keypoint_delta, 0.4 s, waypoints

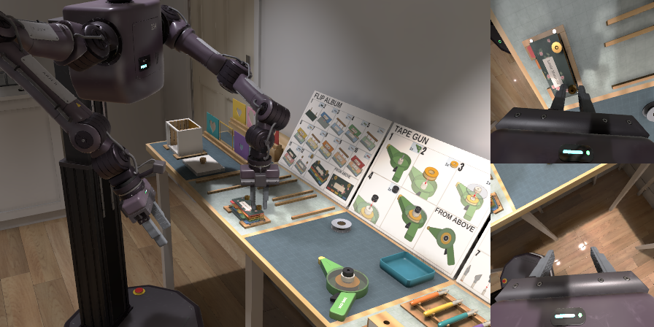R -191 626 1116, 50 87 2, 4 0 -100, 71. L 42 720 1450, 0 100 0, 100 0 5, 23. Camera 771, 0 38 93, 100 0 0

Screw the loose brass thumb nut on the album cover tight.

R500500500 L501501500479499534517499467
